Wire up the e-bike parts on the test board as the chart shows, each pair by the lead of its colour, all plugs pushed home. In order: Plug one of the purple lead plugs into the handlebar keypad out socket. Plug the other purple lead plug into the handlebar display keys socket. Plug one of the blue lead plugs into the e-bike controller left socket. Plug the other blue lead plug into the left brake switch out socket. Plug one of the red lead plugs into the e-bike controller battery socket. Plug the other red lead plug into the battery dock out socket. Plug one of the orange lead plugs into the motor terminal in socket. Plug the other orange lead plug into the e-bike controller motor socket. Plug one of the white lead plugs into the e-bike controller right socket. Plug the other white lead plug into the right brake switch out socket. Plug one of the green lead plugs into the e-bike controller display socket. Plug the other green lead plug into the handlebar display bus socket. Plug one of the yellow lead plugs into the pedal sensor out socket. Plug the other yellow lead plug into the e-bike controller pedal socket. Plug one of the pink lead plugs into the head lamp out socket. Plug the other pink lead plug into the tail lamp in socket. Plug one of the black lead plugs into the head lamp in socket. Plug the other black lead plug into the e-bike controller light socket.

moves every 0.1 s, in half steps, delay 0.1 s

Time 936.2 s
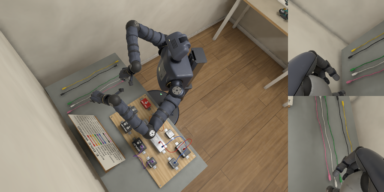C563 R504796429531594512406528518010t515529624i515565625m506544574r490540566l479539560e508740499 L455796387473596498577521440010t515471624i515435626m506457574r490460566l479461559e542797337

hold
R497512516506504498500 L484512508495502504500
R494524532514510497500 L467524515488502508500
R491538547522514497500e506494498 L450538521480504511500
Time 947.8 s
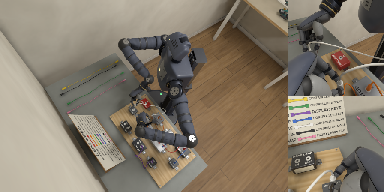C563 R521832398508581442400504491000t514537624i516558625m507544567r490540560l479538555e495777491 L544825369553582521539498408000t514464624i517443626m506455562r490457556l480462554e602784322

R497534499501500502500e497554499 L485554499
R499522498e499536498 L494536500e494504500
R500512500e500518500 L497518499
Re499508503
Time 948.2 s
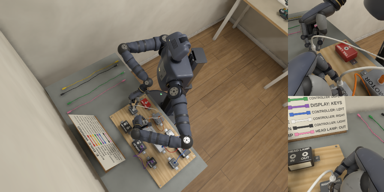C563 R520839397507582443400502491000t514537624i516558625m507544567r490540560l479538555e495788490 L540837369553582521540498408000t514464624i517443626m506455562r490457556l480462554e598787322

hold
hold
hold
hold
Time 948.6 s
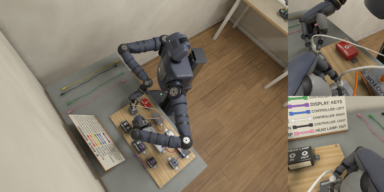C563 R520840397507582443400502491000t514537624i516558625m507544567r490540560l479538555e494789491 L540838369552583521540498408000t514464624i517443626m506455562r490457556l480462554e598789322

hold
hold
hold
hold
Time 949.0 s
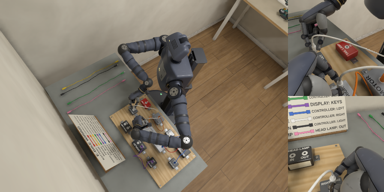C563 R520840398507582443400502491000t514537624i516558625m507544567r490540560l479538555e494789491 L540838369552583521540498408000t514464624i517443626m506455562r490457556l480462554e598789322

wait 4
L500502500
R502508499501500502500e501512497 L500510500502500499500
R504518499501500504500e503526495 L500518500
R503524501503500503500e503534497 L500522500502500499500
R501524502e504534499 L500522500
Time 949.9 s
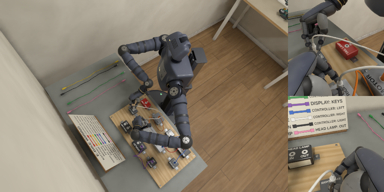C563 R520843397506583444400501491000t514537624i516558625m507544567r490540560l479538555e495791490 L540841369553582522540499408000t514464624i517443626m506455562r490457556l480462554e597788321

R501518502e503528501 L500516500
R501516502e503530503 L500514500
R501512502e505532503 L500510500
R500510500e503524503 L500510500
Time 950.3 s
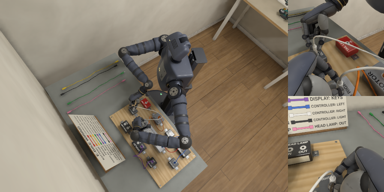C563 R520846398505583445400500491000t514537624i516558625m507544567r490540560l479538555e495798490 L540844369553582522540499408000t514464624i517443626m506455562r490457556l480462554e597789321

R500508500500500500500e503516501
hold
hold
hold
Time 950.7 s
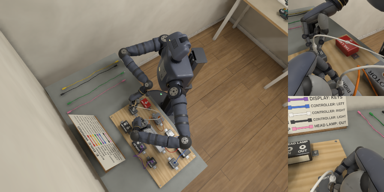C563 R520847398505583444400500491000t514537624i516558625m507544567r490540560l479538555e496801491 L540845369553582522540499408000t515464624i517443626m506455562r490457556l480462554e596789321

R502508499e503514501 L500506500
R502514499e503522503 L500512500
R500518500e506530504 L500518500
R500522500e506532504 L500520500
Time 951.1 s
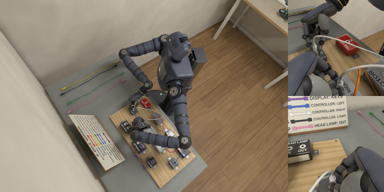C563 R520848398505583444400500491000t515537624i516558625m507544567r490540560l479538555e496804491 L540846369553582522540499408000t515464624i517443626m506455562r490457556l480462554e596790321

R500524500e508532504 L502522499502502499500
R500528500e509534503 L502526499
R501524497e508530504 L502522499500500500500
R502524499e508530504 L502522499
